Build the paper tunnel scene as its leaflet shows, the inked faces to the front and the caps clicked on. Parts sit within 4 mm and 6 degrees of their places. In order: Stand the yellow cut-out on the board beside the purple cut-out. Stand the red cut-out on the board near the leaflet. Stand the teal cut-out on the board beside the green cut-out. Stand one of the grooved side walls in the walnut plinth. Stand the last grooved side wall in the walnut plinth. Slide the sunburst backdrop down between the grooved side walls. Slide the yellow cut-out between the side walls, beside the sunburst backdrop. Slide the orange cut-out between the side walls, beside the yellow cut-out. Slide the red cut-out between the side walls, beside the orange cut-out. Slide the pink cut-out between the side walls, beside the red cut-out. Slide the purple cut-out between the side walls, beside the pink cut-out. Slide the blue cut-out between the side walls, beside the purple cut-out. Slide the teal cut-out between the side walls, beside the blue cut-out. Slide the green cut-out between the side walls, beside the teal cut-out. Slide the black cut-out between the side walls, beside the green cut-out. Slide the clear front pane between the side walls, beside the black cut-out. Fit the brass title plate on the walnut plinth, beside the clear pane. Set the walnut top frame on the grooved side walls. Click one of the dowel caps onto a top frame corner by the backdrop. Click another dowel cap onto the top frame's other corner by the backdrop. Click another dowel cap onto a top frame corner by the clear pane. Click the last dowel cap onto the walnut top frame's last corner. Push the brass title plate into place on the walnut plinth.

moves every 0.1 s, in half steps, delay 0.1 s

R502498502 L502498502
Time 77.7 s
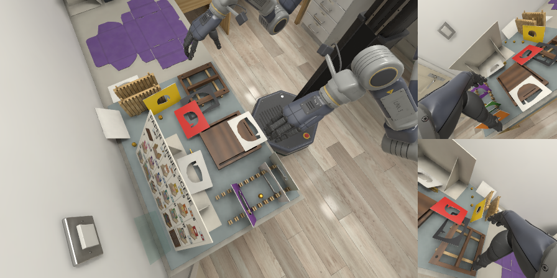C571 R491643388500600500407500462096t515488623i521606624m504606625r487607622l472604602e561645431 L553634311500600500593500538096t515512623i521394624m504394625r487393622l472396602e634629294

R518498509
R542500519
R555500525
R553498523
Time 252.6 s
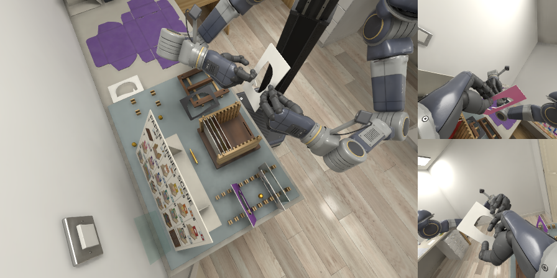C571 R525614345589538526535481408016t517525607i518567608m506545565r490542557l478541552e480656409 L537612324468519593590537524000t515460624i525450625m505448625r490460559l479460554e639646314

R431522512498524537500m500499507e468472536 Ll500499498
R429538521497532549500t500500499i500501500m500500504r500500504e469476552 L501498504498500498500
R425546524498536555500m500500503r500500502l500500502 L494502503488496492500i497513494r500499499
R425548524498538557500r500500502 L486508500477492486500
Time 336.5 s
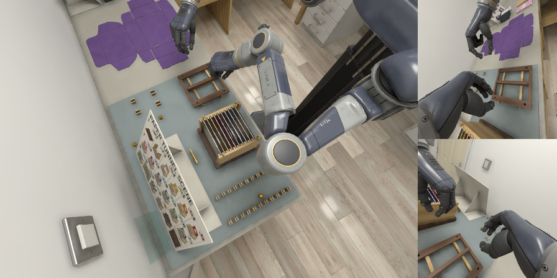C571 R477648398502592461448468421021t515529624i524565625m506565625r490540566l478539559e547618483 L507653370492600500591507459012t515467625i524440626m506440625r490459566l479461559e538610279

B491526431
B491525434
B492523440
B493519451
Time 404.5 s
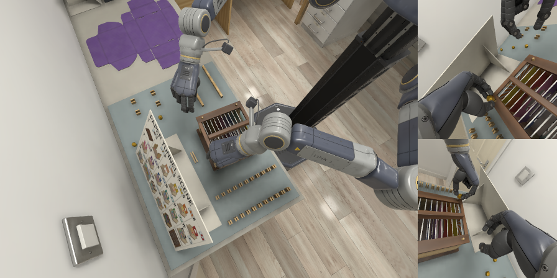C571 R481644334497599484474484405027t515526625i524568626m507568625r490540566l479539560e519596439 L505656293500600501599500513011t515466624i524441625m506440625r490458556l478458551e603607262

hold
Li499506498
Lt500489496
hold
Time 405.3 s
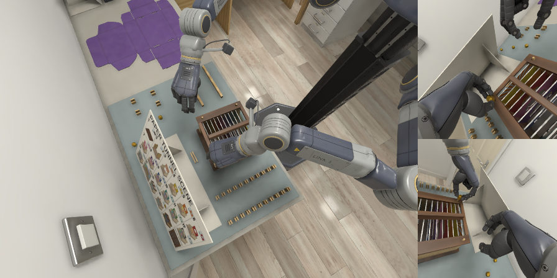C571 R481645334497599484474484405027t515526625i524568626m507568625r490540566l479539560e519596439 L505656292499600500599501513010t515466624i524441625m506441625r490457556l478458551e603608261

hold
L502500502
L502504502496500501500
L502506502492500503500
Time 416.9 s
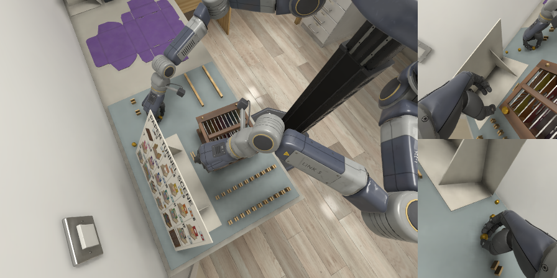C571 R439697348500600500438500421010t515535624i524560626m506559626r490540563l479539557e502622427 L498651289498600497599503512030t514476625i523431625m506431625r490460566l479460559e591604248

Ri498492497l500500498
Rr500500497l500500498
hold
R504496499r500501497l500501498
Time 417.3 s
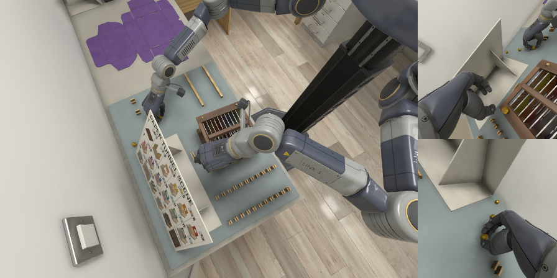C571 R439697348500600500438500421010t515535624i524560625m506559625r490540560l479540555e502622427 L498651288498600497599503512030t514476625i523431625m506431625r490460566l479460559e591604248

R502482500e495484497
R502462502
R510442500r499501499l500501498
R521428494
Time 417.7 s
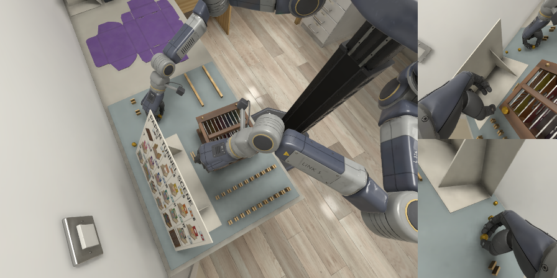C571 R439694348500600500438500421010t515534624i524560625m506559625r490541557l479541553e502619428 L498651288498600497599503512030t514476625i523431625m506431625r490460566l479460559e591604248

R538416487498500500500
R557412480r500501499e502432520
R571412477498500500500e505422517
R579416476498500500500
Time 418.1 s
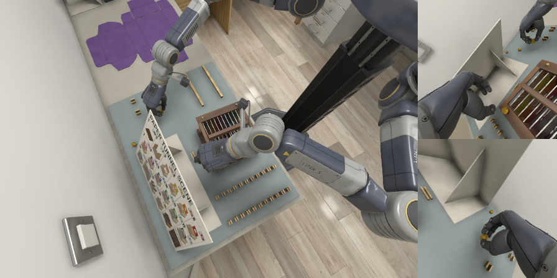C571 R447676345499600499438499421010t515534624i524560625m506559625r490542557l478542551e502607433 L498651289498600497599503512030t514476625i523431625m506431625r490460566l479460559e591604248

R583422475498500500500
R588428470498500500500
R594440469498500500500e506466501
R600454468496500501500e502488498
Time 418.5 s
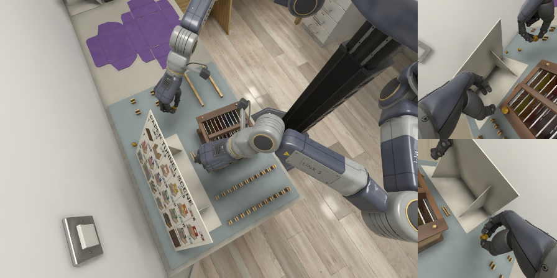C571 R464659339498600497438497421010t515534624i524560625m506559625r490542556l478542551e504592435 L498651289498600497599503512030t514476625i523431625m506431625r490460566l479460559e591604248

R598472468e495512493
R590488470498500500500e491514481
R565510478
R536522487498498500500
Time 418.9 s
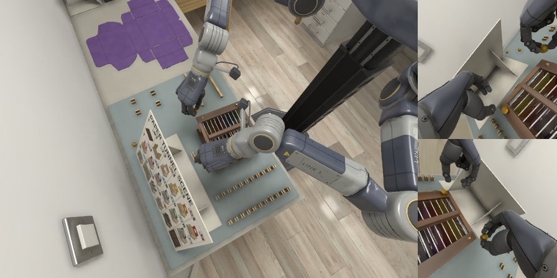C571 R485653332497600495438494422010t515534624i524560625m506559625r490542556l478542551e504592434 L498651289498600497599503512030t514476625i523431625m506431625r490460566l479460559e590604248

R515518495
R504506501500500498500
R502500502
hold
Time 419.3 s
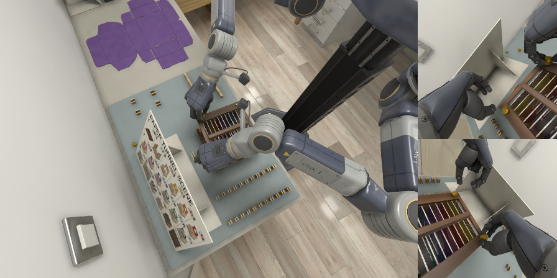C571 R489656331498600494439494421010t515534624i524560625m506559625r490542556l478542551e503594433 L498651288498600497599503512030t514476625i523431625m506431625r490460566l479460559e590604248

R502500500
R500504500
R500508502500500502500
R500508502
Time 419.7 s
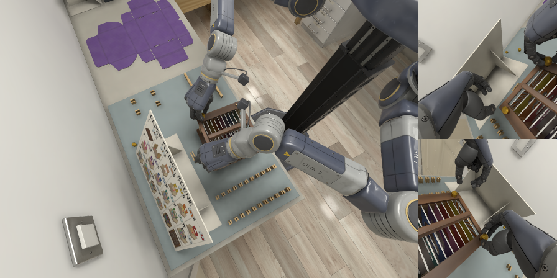C571 R489657331498600495438494421010t515534624i524560625m506559625r490542556l478542551e503594433 L498651288498600497599503512030t514476625i523431625m506431625r490460566l479460559e590604248

R502506502
R502504500
R502504500
hold
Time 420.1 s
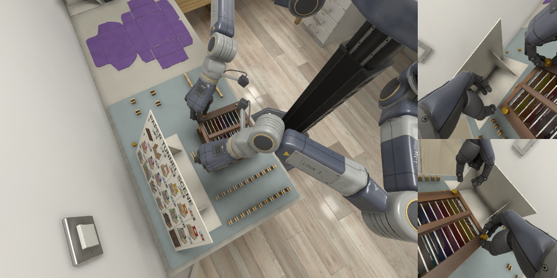C571 R489659331497600495438494421010t515534624i524560625m506559625r490542556l478542551e503595432 L498651288498600497599503512030t514476625i523431625m506431625r490460566l479460559e590604248

R502500502
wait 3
Rt502516495i498490497m500493497
R502502500t503525491i497486495m499488495l500500501
R502506500t504528489i497484494m499487494
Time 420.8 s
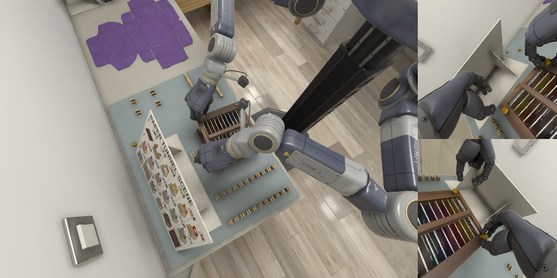C571 R489659331497600495438494421009t515535624i524559626m506559625r490542556l478542551e503596432 L498651288498600497599503512030t514476625i523431625m506431625r490460566l479460559e590604248

R502510502t504527488m499487493
R502510502
R502508500t503527488l500500499
R502510500
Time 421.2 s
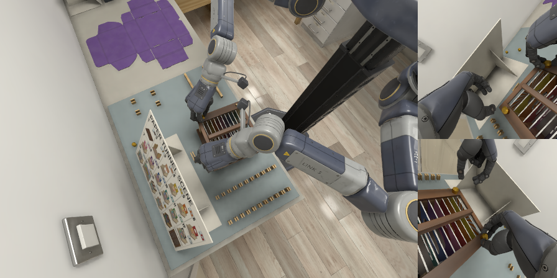C571 R489661331497600495438494421008t515536624i524559626m506558625r490543556l478542551e502597432 L498651288498600497599503512030t514476625i523431625m506431625r490460566l479460559e590604248

R502512502
R502516502
R500518502
R500520502e499504492
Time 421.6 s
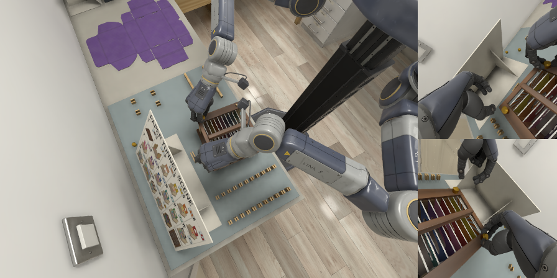C571 R489661330497600494439493421008t515536624i524559626m505558625r490543556l478542551e502598432 L498651289498600497599503512030t514476625i523431625m506431625r490460566l479460559e590604248

Ri497486494r500501500l501500500
R500500500500500500500
R500500500502500500500
hold
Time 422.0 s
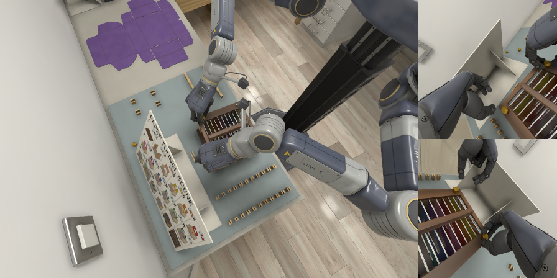C571 R489661330497600494439493421008t515536624i524559625m505558625r490543556l478542551e502597432 L498651288498600497599503512030t514476625i523431625m506431625r490460566l479460559e590604248

R502502502500500500500
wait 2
Rt502521492i498489496m500490496
R500502502502500500500t501507498i499496499m500497499
Rt500499500i500501500m500501500
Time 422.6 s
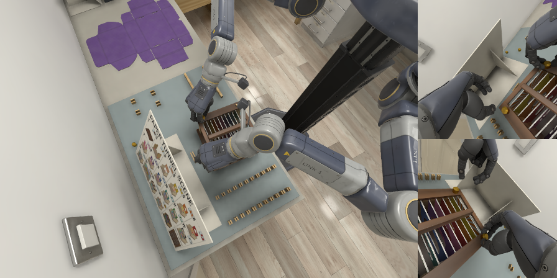C571 R489661330497600494439493421008t515536624i525559625m505558625r490543556l478542551e502597432 L498651288498600497599503512030t514476625i523431625m506431625r490460566l479460559e590604248

Rt500498500i500502500m500502500
Rt500497500i500503500m500503500
Rt500497500i500504500m500504500
Rt500490500i499508500m500509500r500498503l500498504
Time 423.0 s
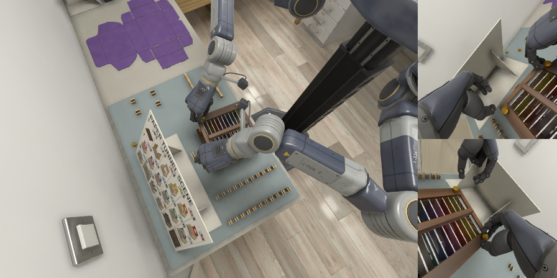C571 R489661330497600495439494421013t515533624i525562626m505560625r490543556l478542551e502597432 L498651288498600497599503512030t514476625i523431625m506431625r490460566l479460559e590604248

Rt500489500i499506500r500499503l500499503
Rt499489500m501505500r500498506l501498505
Rt500491501r500499503l501499503
hold
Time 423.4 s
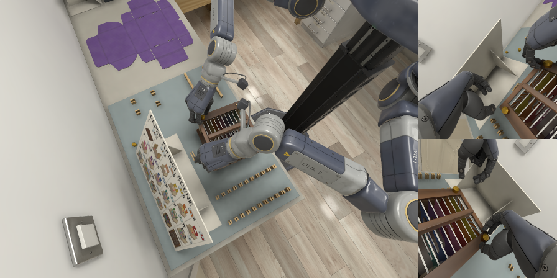C571 R489661330497600495439494421029t515525624i524569626m506569625r490542560l478540554e502597432 L498651288498600497599503512030t514476625i523431625m506431625r490460566l479460559e590604248

Rt500495501r500500502l500500502
R502498502r500500503
R502478502t500497501r500500502l500500502
R503456504500502500500t500499501r500500502l500500502
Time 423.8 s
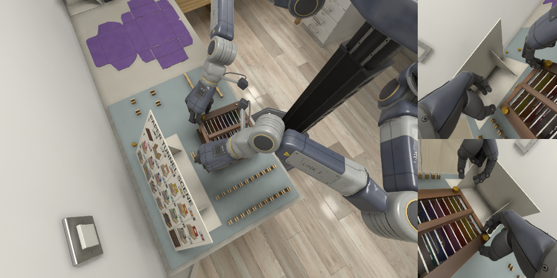C571 R489661331497600495439495421034t515520624i524569626m506569625r490541564l478539558e502597432 L498651288498600497599503512030t514476625i523431625m506431625r490460566l479460559e590604248

R501446516500508500500t500504500
R495452531500514498500
R470480548502526498500t500504499r500499501
R441512555504536497500l501500500e504522522
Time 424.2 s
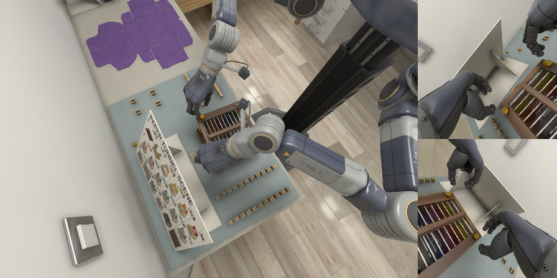C571 R489651334497600495434495425032t515522625i524569626m506569625r490541565l478539559e504592435 L498651288498600497599503512030t514476625i523431625m506431625r490460566l479460559e590604248

R420538539504534497500t500501500e493546505
R407552516504526497500e487544482
R404560499504520497500e484538466
R405560491502518500500e482538458
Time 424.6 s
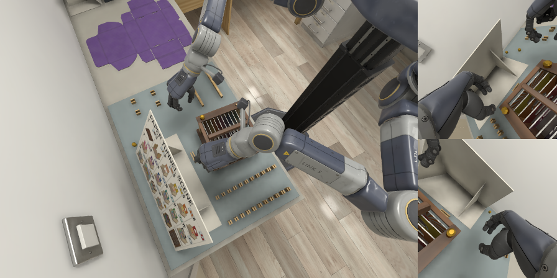C571 R469660342499600499417499444030t515524624i524569626m506569625r490540566l479539559e504598437 L498651289498600497599503512030t514476625i523431625m506431625r490460566l479460559e590604248

R408560486500516502500e481542449
R408560484500514502500e484542442
R407562482500514502500e486544435
R409562480500512500500e489546425
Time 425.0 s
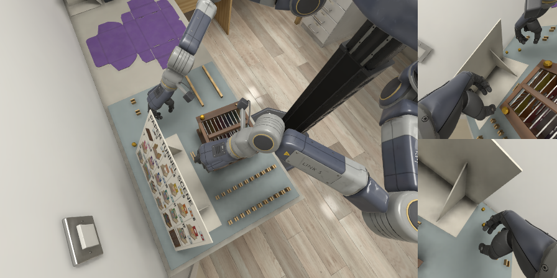C571 R449673339500600500411500454030t515524625i524569626m506569625r490540566l479539559e500606427 L498651289498600497599503512030t514476625i523431625m506431625r490460566l479460559e591604248

R413556477502510500500
R421550480500510502500
R442540484501508504500
R459526489
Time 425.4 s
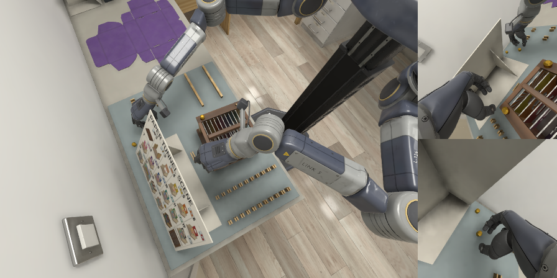C571 R430686335501600501408502461030t515524625i524569626m506569625r490540566l479539559e499616411 L498651288498600497599503512030t514476625i523431625m506431625r490460566l479460559e591604248

R481510493498502502500
hold
R502498500
hold
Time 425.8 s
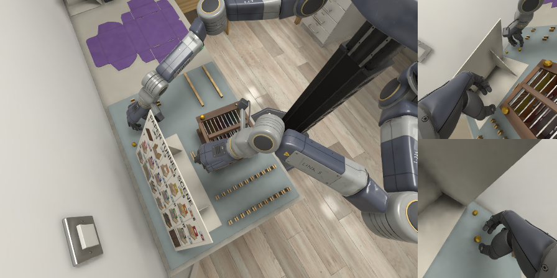C571 R426688334501600501407501463030t515524625i524569626m506569625r490540566l479539559e500619404 L498651288498600497599503512030t514476625i523431625m506431625r490460566l479460559e591604248

R504502499
R504518497
R504534497
R502538498498500502500
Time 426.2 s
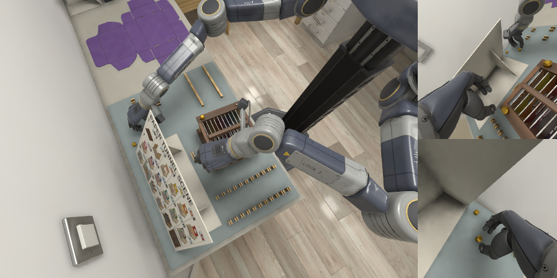C571 R426691334501600501407501463030t515524625i524569626m506569625r490540566l479539559e500620403 L498651288498600497599503512030t514476625i523431625m506431625r490460566l479460559e591604248

R502532500
R504518501
hold
R502498502500500500500
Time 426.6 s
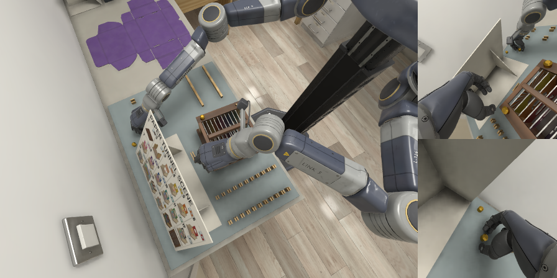C571 R426697333500600500407500463030t515524625i524569626m506569625r490540566l479539559e501624401 L498651288498600497599503512030t514476625i523431625m506431625r490460566l479460559e591604248

hold
hold
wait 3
R505498503
hold
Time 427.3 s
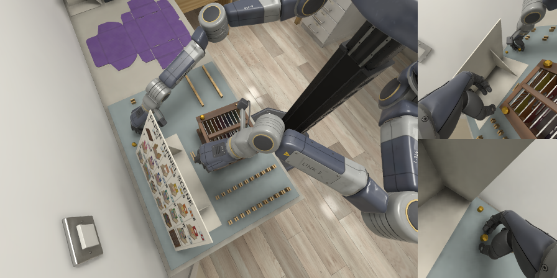C571 R426697333500600500407500463030t515524625i524569626m506569625r490540566l479539559e501625401 L498651288498600497599503512030t514476625i523431625m506431625r490460566l479460559e591604248

hold
hold
Rt500505500i500495500m500496500
Ri500494500
R502498502t500505500i500494500m500496500
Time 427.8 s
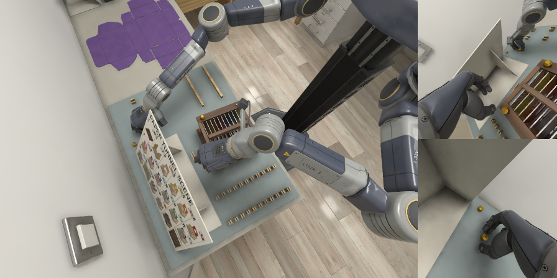C571 R426697334500600500407500463028t515525625i524568626m506568625r490540566l479539559e501624402 L498651288498600497599503512030t514476625i523431625m506431625r490460566l479460559e591604248

Rt500505500i500494500m500496500
Rt500504500i500494500m500496500
Rt500505500i500494500m500496500
Rt500500499i500499499m500495500
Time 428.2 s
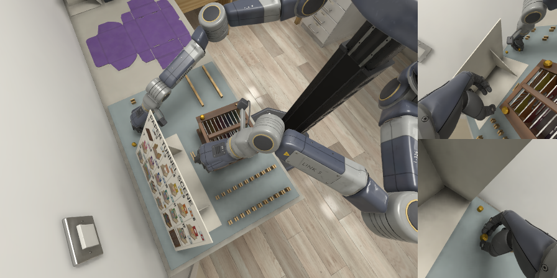C571 R426697334500600500407500463015t515531625i524560626m506563625r490540566l479539559e501625402 L498651288498600497599503512030t514476625i523431625m506431625r490460566l479460559e591604248

Rm500495500
Rm500495500
Rt500501500i499499500m499500500
Rt500507499i499497500m500499499r500500499l500500499
